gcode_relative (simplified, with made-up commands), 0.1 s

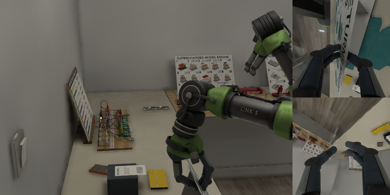R 238 -645 443, 8 -55 -83, 74 59 -31, 21, tips 0 -20 146, 12 18 146, -12 19 147. L 537 -214 237, -33 -1 -94, 94 3 -33, 0, tips 0 7 144, 12 -8 146, -12 -8 146. Base. Camera 739 597 709, -8 -96 -28, -100 9 -1

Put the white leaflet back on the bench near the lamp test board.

T1 G91 G1 X0.0 Y0.0 Z0.0 A0.0 B0.0 C0.0 S21.2
T2 G91 G1 X-7.7 Y-0.2 Z4.0 A0.0 B0.0 C0.0 S0.3
